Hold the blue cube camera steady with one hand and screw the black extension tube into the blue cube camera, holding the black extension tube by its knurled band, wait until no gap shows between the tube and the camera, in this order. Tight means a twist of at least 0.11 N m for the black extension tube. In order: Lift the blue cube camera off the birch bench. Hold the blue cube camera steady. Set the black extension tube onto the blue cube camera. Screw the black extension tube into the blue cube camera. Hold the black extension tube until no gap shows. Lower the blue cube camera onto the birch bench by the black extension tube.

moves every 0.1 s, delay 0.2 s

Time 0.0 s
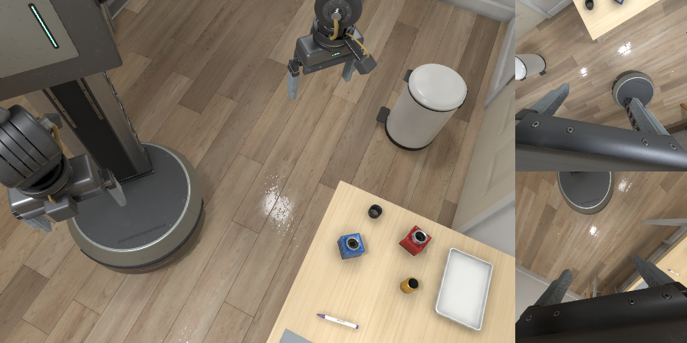C564 R432655307500600500593500538110e373554320 L533660377500600500408500462110e523570435

hold
R500502500 L500501500
R500506500e500506500 L500506500e500506500
R500512500e500512500 L500512500e500513500
R500518500e499518500 L500518500e500519500
R500523500e500522499 L500523500e501522500
R499527500e501524498 L499527500e502525499
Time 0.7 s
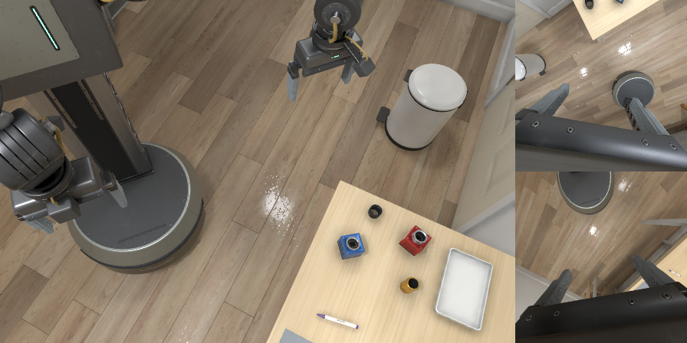C564 R432658307500600500593500538110e373558320 L533664377500600500408500462110e523574435

R499525500e501523499 L499525500e501524499
R500522500e500522500 L500522500e500522500
R500521500e500522501 L500521500e499521500
R499523500e500523500 L499523500e500523500
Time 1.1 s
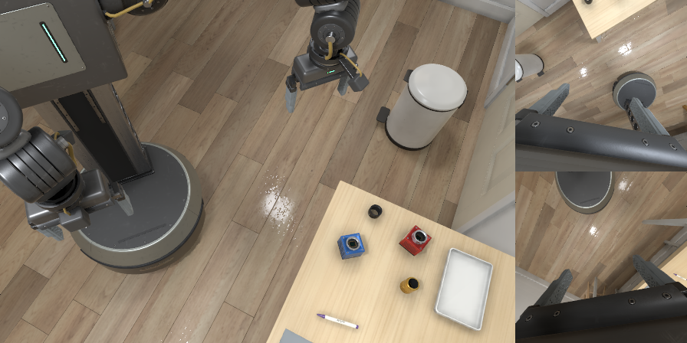C564 R432669307500600500593500538110e374568320 L533674377500600500408500462110e523584435

R499522500e500523500 L499522500e500523500
R500522500e500522500 L500522500e500523500
R500522500e500522500 L500522500e500522500
R500522500e500522500 L500522500e500522500
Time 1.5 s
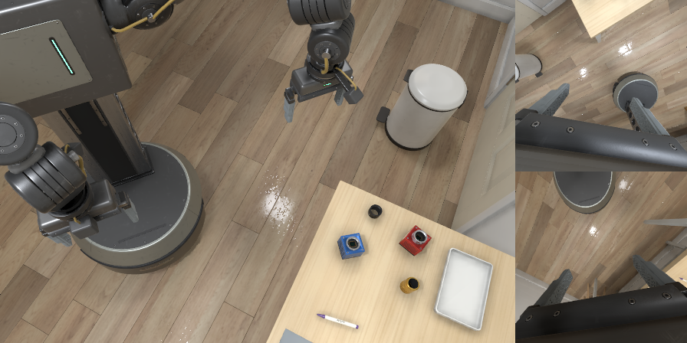C564 R432679307500600500593500538110e374577320 L533684377500600500408500462110e523593435

R500522500e500522500 L499522500e500522500
R500521500e500522500 L500521500e500522500
R499521500e500521500 L500521500e500522500
R499521500e499521500 L500521500e500521500
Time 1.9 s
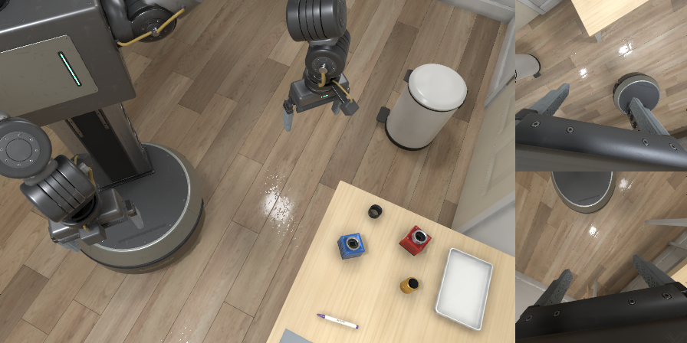C564 R432688307500600500593500538110e374586320 L533693377500600500408500462110e523602435

R500521500e500522500 L499521500e500521500
R500520500e500521500 L499520500e499521500
R500518500e499520501 L500518500e499520501
R499514500e498517503 L500513500e497516501
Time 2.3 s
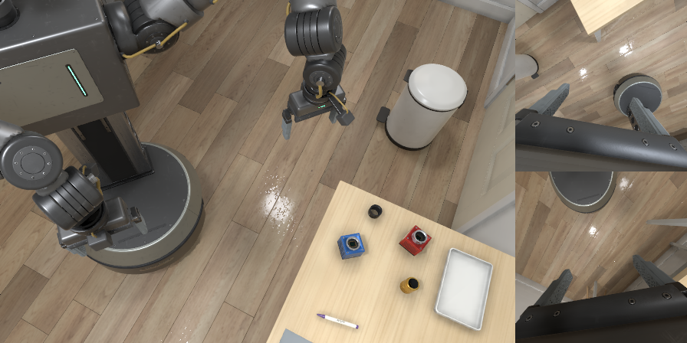C564 R432695307500600500593500538110e374594320 L533701377500600500408500462110e523610435

R500507500 L500507500
hold
hold
hold
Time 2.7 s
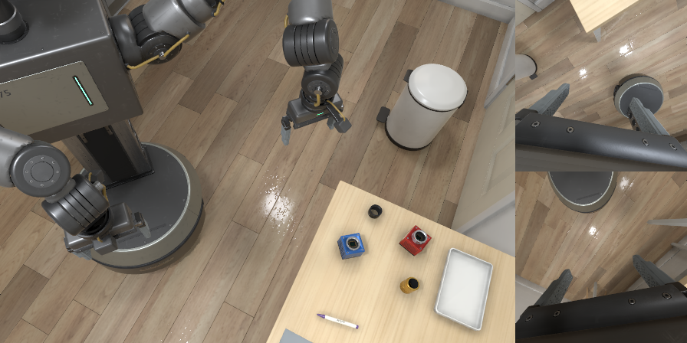C564 R432700307500600500593500538110e373599320 L533705377500600500408500462110e522614435

hold
hold
R506502506506505497500 L503500490500501500460
R513504511511509494500 L507500479500502500460
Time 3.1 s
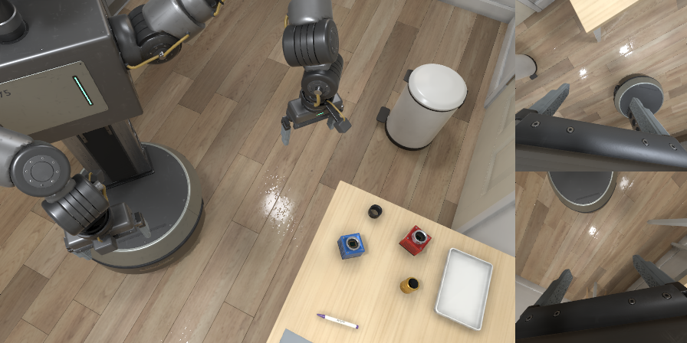C564 R432700307500600500593500538110e373599320 L533706377500600500408500462110e523614435

R518505512514512493500 L512500466500503500460
R519505512515512493500 L516501456500504500500
R519505514515512493500 L519501450500504500473
R519504514515512492500 L520502447500504500500
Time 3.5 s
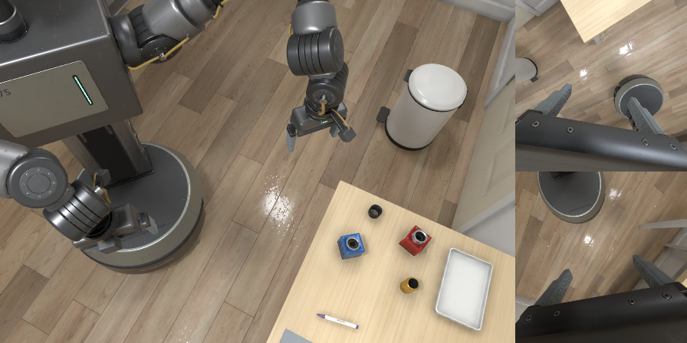C564 R437701311508599514596489525110e370605310 L537705368500600500406500465087e523612422

R519503514515512492500 L520501445499505499500
R519503514515512492500 L521501443499505499500
R519503513515512492500 L521501443499505500500
R519503513515512492500 L521502444499505500500e492519442
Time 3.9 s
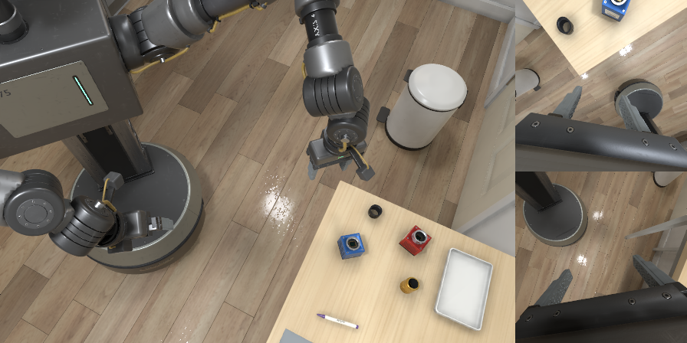C564 R445703317521592532597476505110e367614299 L545706347500600501404500471067e521613398

R519503513515512493500 L520504447499505499500
R519503513515512493500 L519506452499504499500e491530447
R518502512514512493500 L515509461499504499500e496538456
R517502511514511493500 L511512471499503499500e502549464
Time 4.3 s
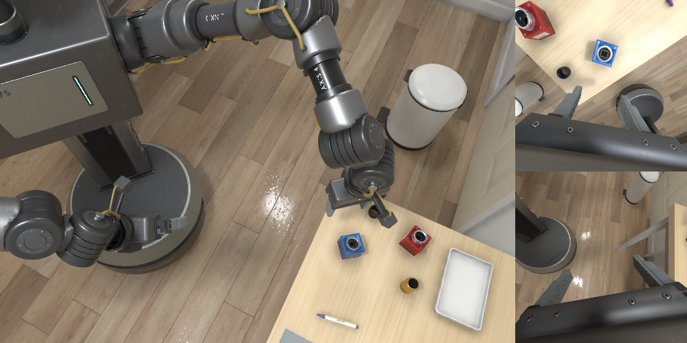C564 R453704322536582545593468483110e364626290 L553707325500600500403500478067e517622374

R518502511514511493500 L506515486e505540477
R519502511514512492500 L502517497500500500500e505523491
R519501512514512492500 L501514500500500500500e503508499
R518501512514512492500 L500511500e501502500
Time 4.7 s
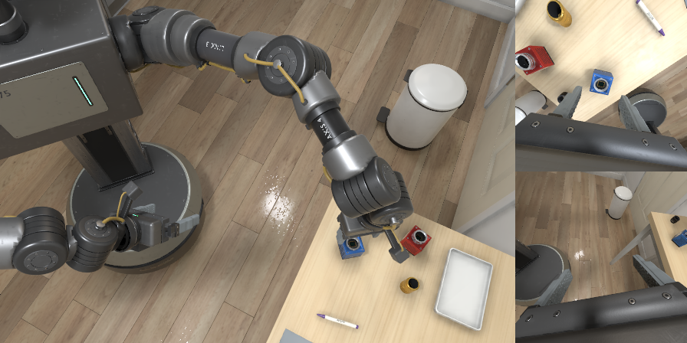C564 R460705327551568553585465462110e362639284 L557713315500600500402500481067e519637364

R513501508511509494500 L500506500
L500503500
hold
R499500501500500500500
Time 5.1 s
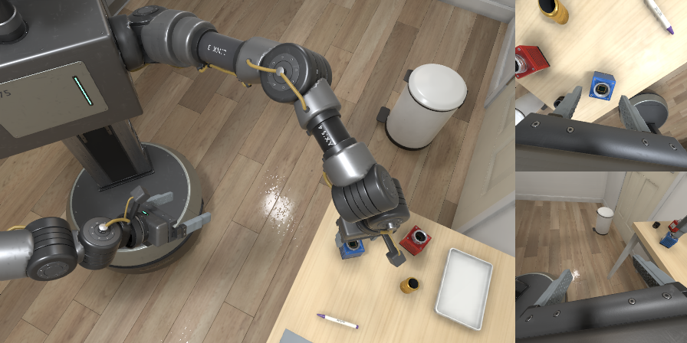C564 R466705331565553555575466444110e361649281 L557717315500600500402500481067e519637365

hold
hold
L500507499
R500500500 L500514499500501500500
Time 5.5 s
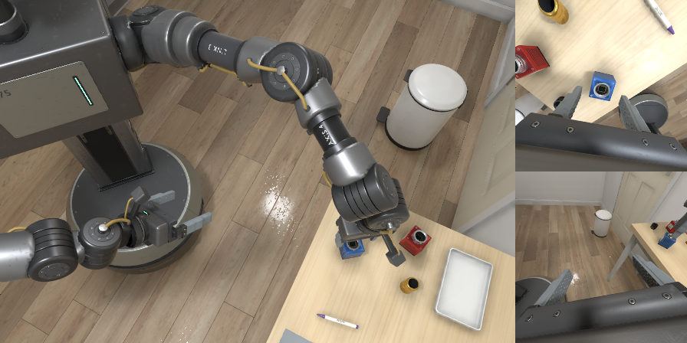C564 R466705331565553555575466444110e361649281 L557717315500600500402500481067e519637365

L499517500e502505499
L499515500e501502499
L499512500e501501500
L500510500e501502500
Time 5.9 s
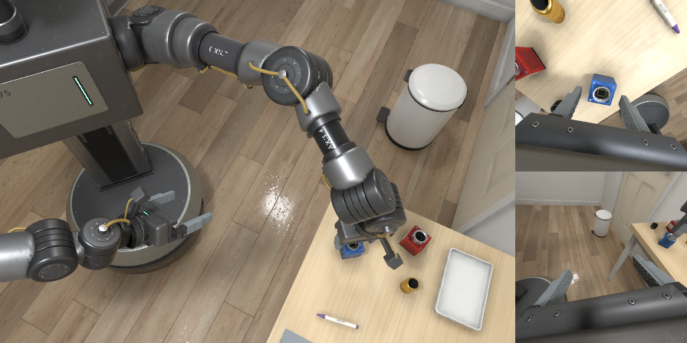C564 R466706331565553555575466444110e361649281 L557722314500600500402500482067e520639365

L500508500e501501501
L500506500e500500499
hold
hold
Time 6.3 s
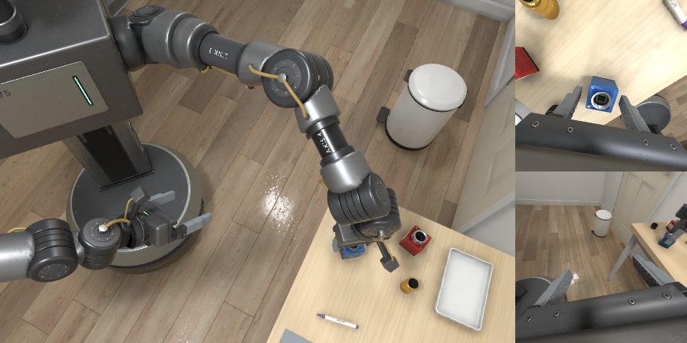C564 R466706331565553555575466444110e361649281 L557726314500600500402500482067e520640365

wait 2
L500500500500500500460
L500500500500500500460
L499500500500500500460
L499500500500500500460
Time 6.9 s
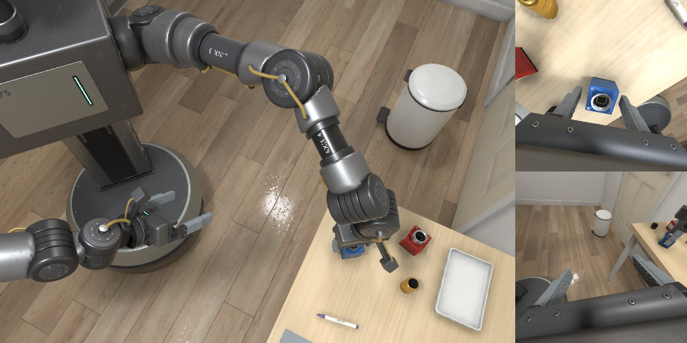C564 R466706331565553555575466444110e361649281 L557726314500600500402500482067e520640365

L500500500500500500460
L500500500500500500490
L500500500500500500490
L500500500500500500490
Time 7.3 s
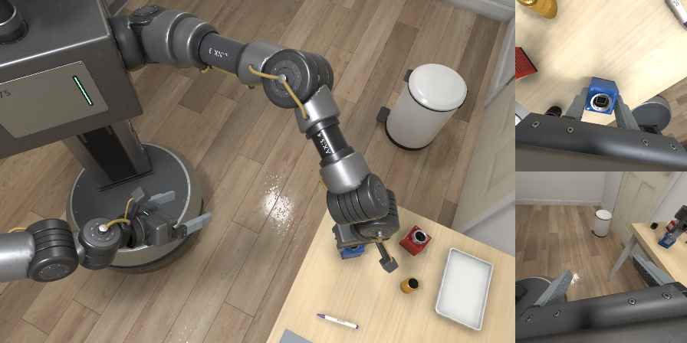C564 R466706331565553555575466444110e361649281 L557726314500600500402500482044e520640365

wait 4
R506500503505504498500 L500489500
R513501507509508495500 L499478500
R516502509512510494500 L493465503
R516500509513511493500 L485460509500499500500
R515500509513511493500 L472465519500498500500
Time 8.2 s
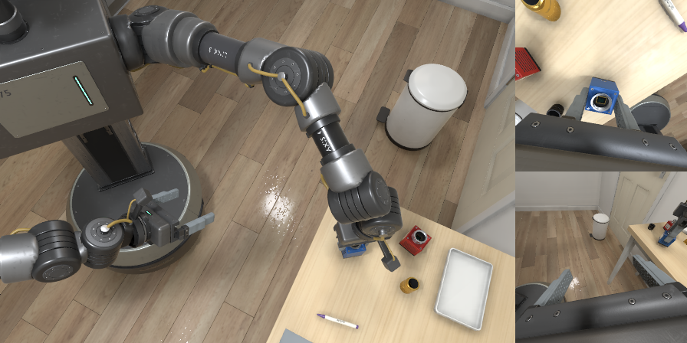C564 R470706333570546554570468436110e361657280 L557721314500600500402500482044e519635366

R515501509512511494500 L460477527500497500500
R516501508512510494500 L452488532500497500500
R517501508513511493500 L450494533501497501500
R516501507513511493500 L449497533501497501500
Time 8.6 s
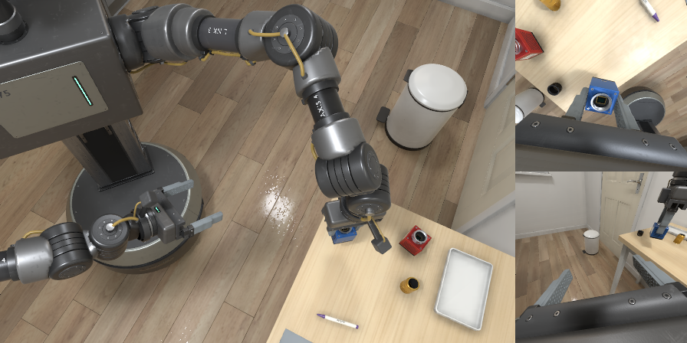C564 R476706336581531549557475422110e362671280 L545709322501600499402501479044e522623382

R515502507513511493460 L449497533500497501500
R515501507513511493500 L450497533500497501500e504492529
R515501508513511493500 L452497531e500490523
R515501507513511494500 L459498527501498501500
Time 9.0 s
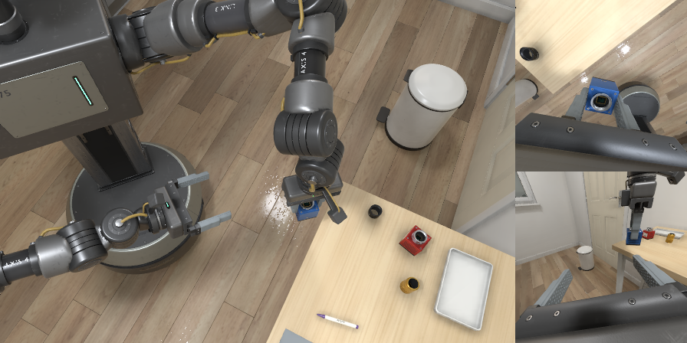C564 R483707339590515541543486411110e365686284 L525708335501600499403501475044e526620396

R515502506512510494500 L466499521501498501500
R518501507507506496500 L475499516
R522501507e520506514 L482499512
R528499508e525498515 L490499507
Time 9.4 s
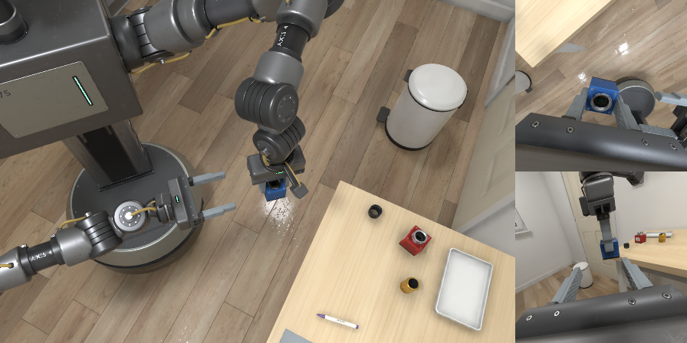C564 R489708342596501529529499404070e369700290 L509707345500600500404500472044e525618402

R532500509e528498518
R531500509e526499519 L499500500
R526500507e522498516
R519499506e517498513
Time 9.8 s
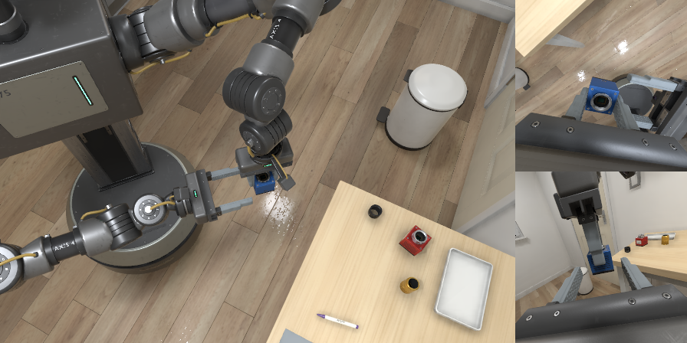C564 R502708346596500529529500404070e379699297 L506707347500600500404500472044e525617402

R514499505e513499510
R511499503e510499508
R508500502e507500506
R505500501e504500504
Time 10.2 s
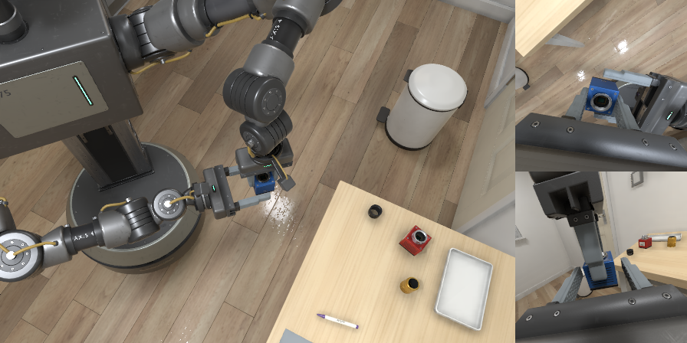C564 R509708348596500529529500404070e385698302 L506707347500600500404500472044e525618402

Re502500502
hold
hold
hold
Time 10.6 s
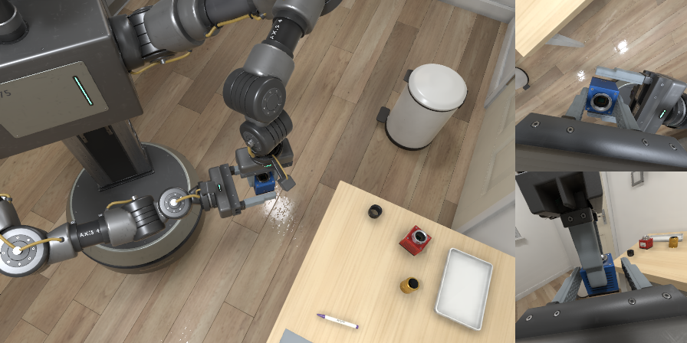C564 R510708348596500528528500404070e386698303 L506707347500600500404500472044e525617402

R499500501500500500460
R499500500500500500460
R499500500500500500460
R500499500500500500460
R500499500500500500460
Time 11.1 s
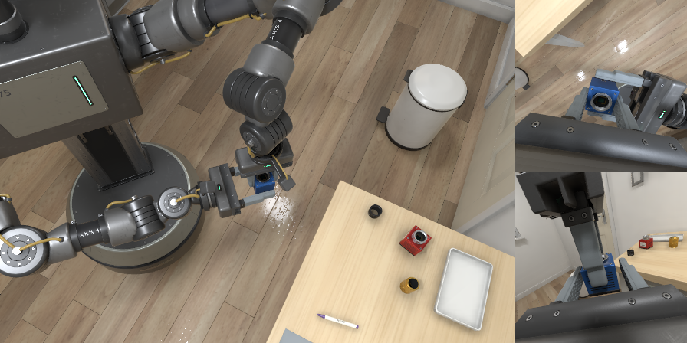C564 R510708348596500529529500404045e386698303 L506707347500600500404500472044e525617402

R500499500500500500490
R500499500500500499490
R500500500500500499490
hold
hold
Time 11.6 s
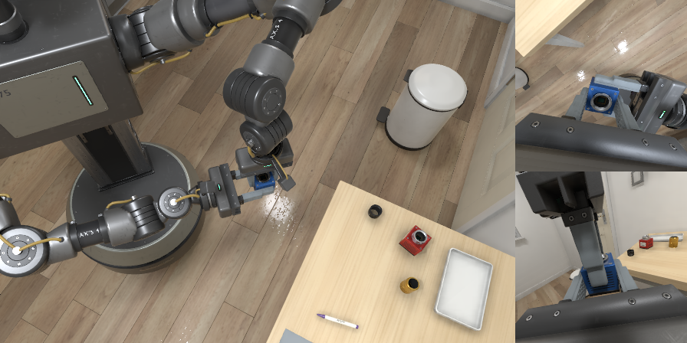C564 R510708348596500528528499404045e386699303 L506707347500600500404500472044e525617402

hold
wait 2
L499499500500500500511
hold
R500499500
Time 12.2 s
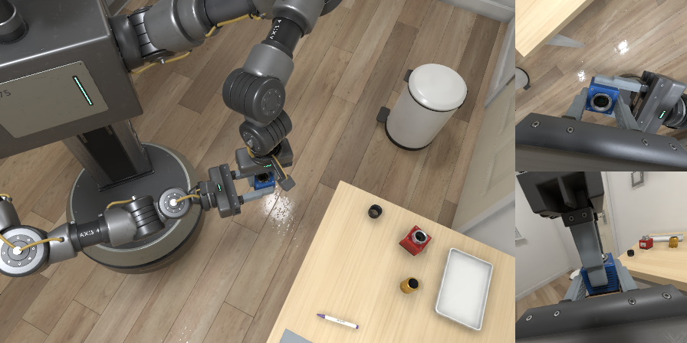C564 R510708348596500528528499404045e386699303 L506707347500600500404500472045e525617402

hold
L500495500
L500486500
L502475500
L505466499
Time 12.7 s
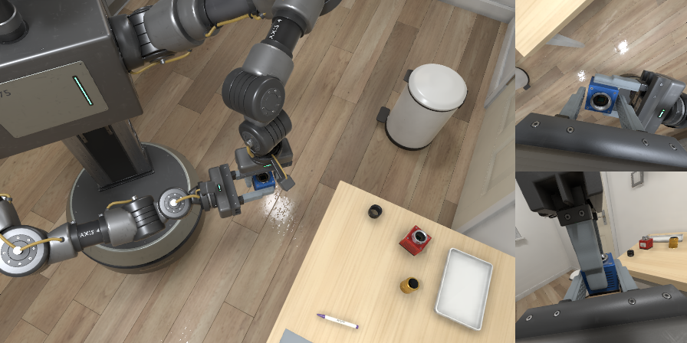C564 R510708348596500528528499404045e386699303 L506706347500600500404500472055e525616403

L518471497500499500500e490483509
L536487494500498500500e495492504
L550502492500497500500
L556510491
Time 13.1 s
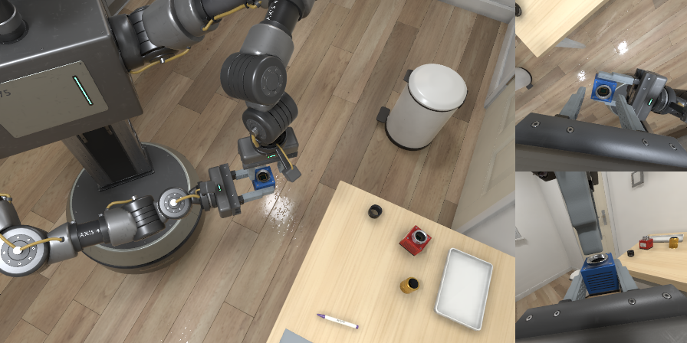C564 R510707348596500528528499404045e386699303 L510695346500600500404500471055e521611406

L556511491500497500500
L555511491500497499500
L554511491500497499500
L554512491500497499500
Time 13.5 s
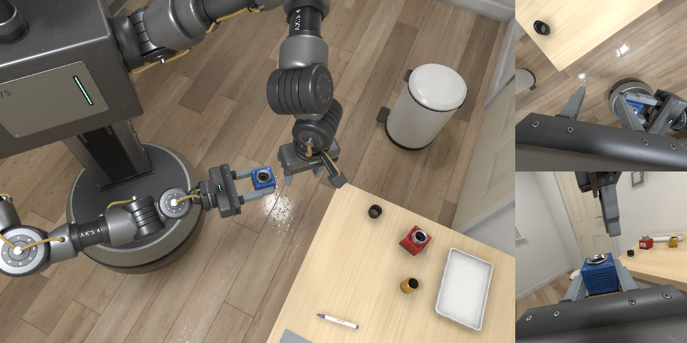C564 R510708348596500528528499404045e386699303 L532698343499600500405499468055e523614402

L555512490500497499500
L556512491500497499500
L554514491500497499500
L550519492500497499500
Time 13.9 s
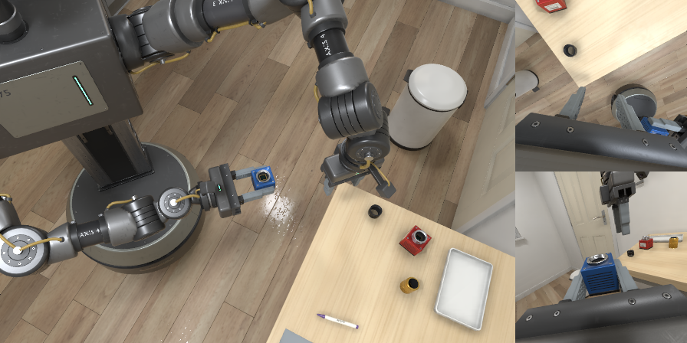C564 R510708348596500528528499404045e386699303 L554702340499600500407499464055e524620391

L541525493
L527530495500498499500
L514529498
L505525499
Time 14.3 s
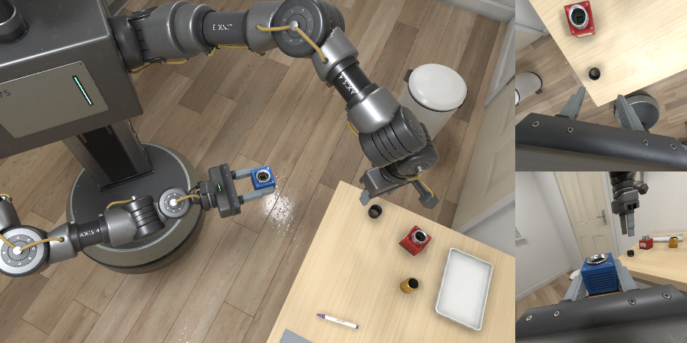C564 R510708348596500528528499404045e386699303 L573710337499600500408499461055e524631378

L501519500500499499500
L499515500500499499500
L500511500
L500509500
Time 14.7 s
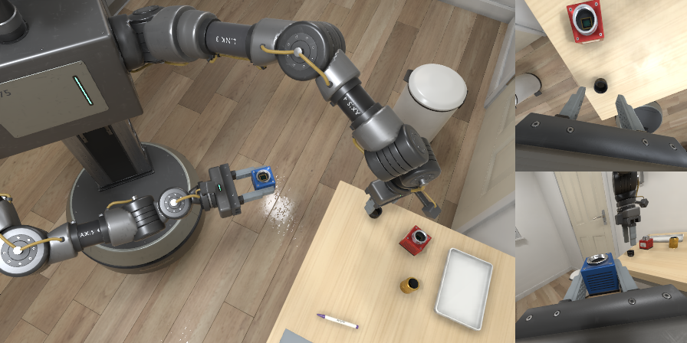C564 R510708348596500528528499404045e386699303 L575720336500600500409500459055e526636378

L499506500
L499502500
hold
hold
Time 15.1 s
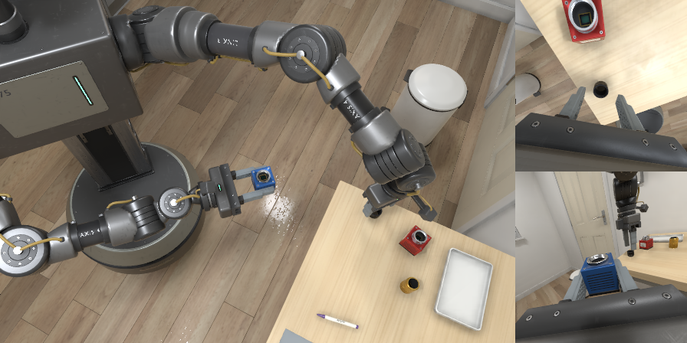C564 R510708348596500528528499404045e386699303 L575723336500600500409500459055e527637378

hold
L500505500500500500490
L500510500
L501512500
L501510500
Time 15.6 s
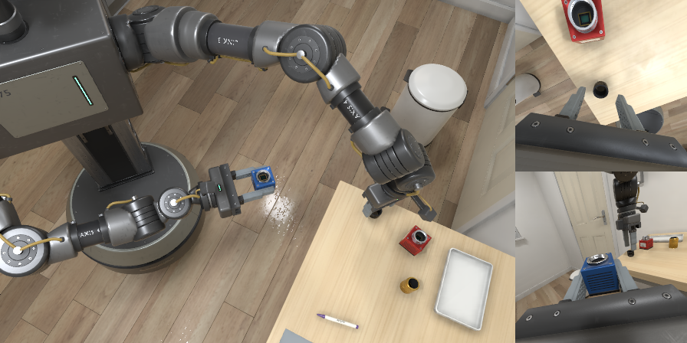C564 R510708348596500528528499404045e386699303 L575724336500600500409500459046e527639378

L500508500
L499505500
L499503501
hold
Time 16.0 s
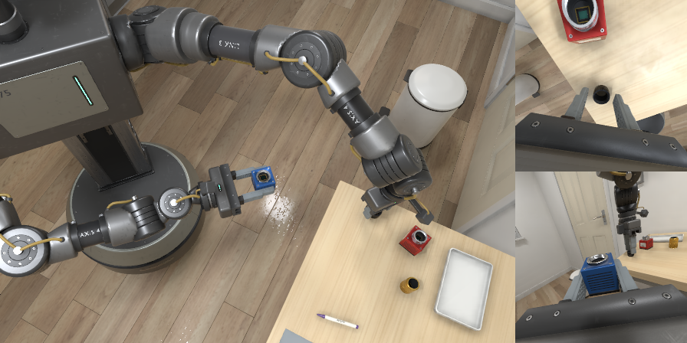C564 R510708348596500528528499404045e386699303 L575728336500600500409500459045e528641378

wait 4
L500499500
hold
hold
L499499500
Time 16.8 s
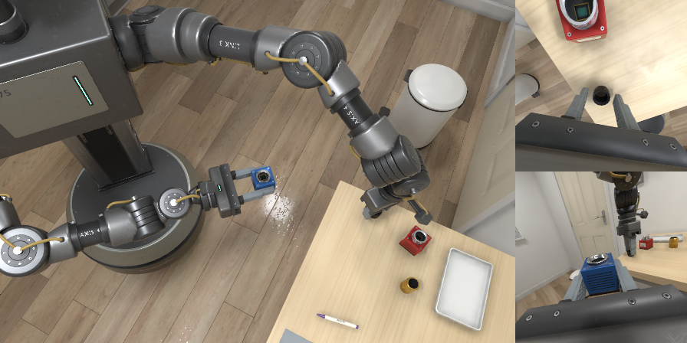C564 R510708348596500528528499404045e386699303 L575729336500600500409500459045e528641378

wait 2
L500500500500500500460
L500500500500500500460
L499500500500500500460
L499499500
L500499500500500500468
hold
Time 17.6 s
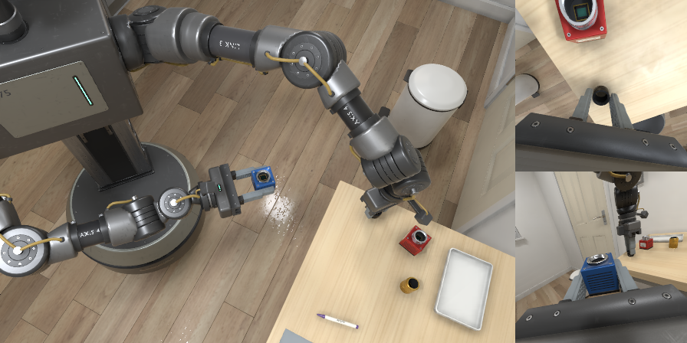C564 R510708348596500528528499404045e386699303 L575729336500600500409500459029e528641378

hold
hold
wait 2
L499489501
L499477501
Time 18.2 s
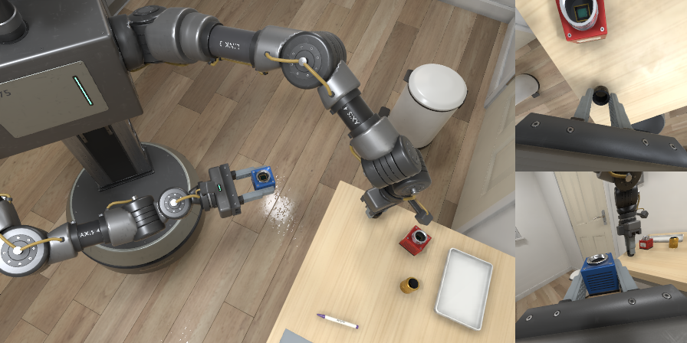C564 R510708348596500528528499404045e386699303 L575729336500600500409500459029e528641378

L497462500
L494454500500499500500
L482450502500498500500
L470454506500497500500
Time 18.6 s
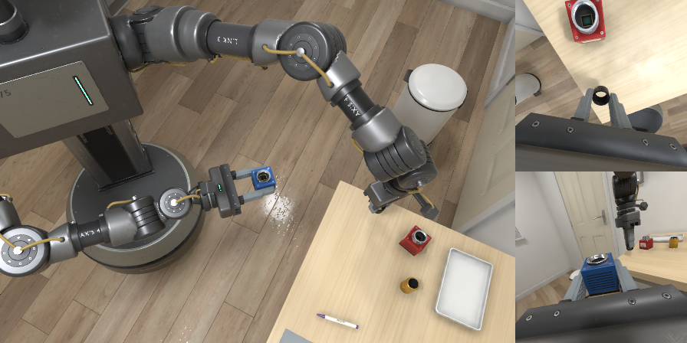C564 R510708348596500528528499404045e386699303 L574716336500600500409500459029e525633378

L456462508500497500500
L449472509500497500500
L443478509501497500500
L442482509501497501500e495479530
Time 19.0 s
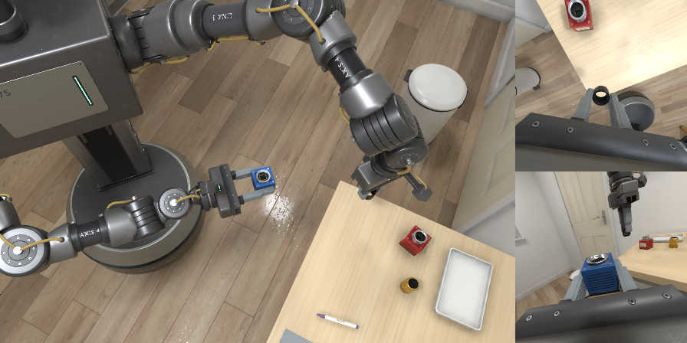C564 R510708348596500529529499404045e386699303 L559700339501600499411500455029e524619391

L441484509500497501500e493480526
L441484509500497501500
L440485510500497501500
L442488510500497501500
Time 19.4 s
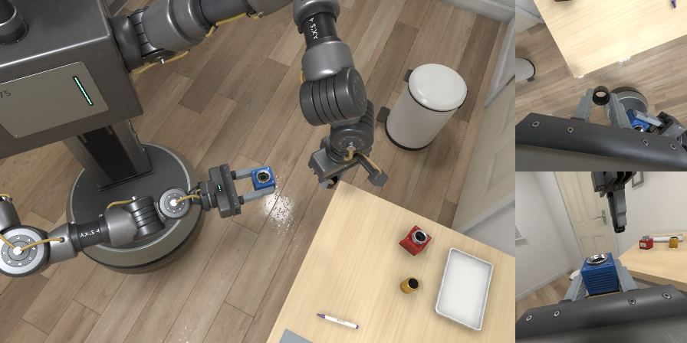C564 R510708348596500529529499404045e386699303 L533692343501600500413501451029e521611403

L447494509500497501500
L455499507501497501500
L464503505
L472505504
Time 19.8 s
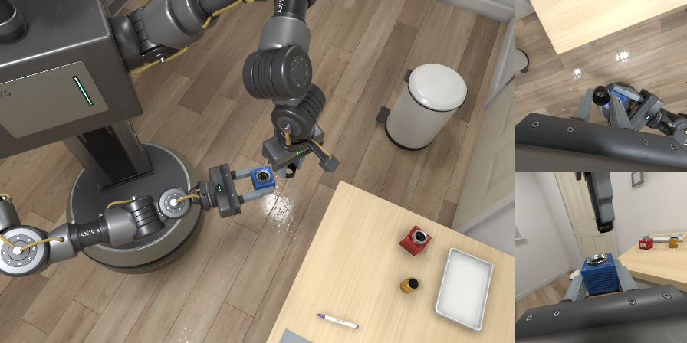C564 R510708348596500529529499404045e386699303 L515690346501600500415501448029e519608407

L481506503
L487507502
L492507501
L497507500
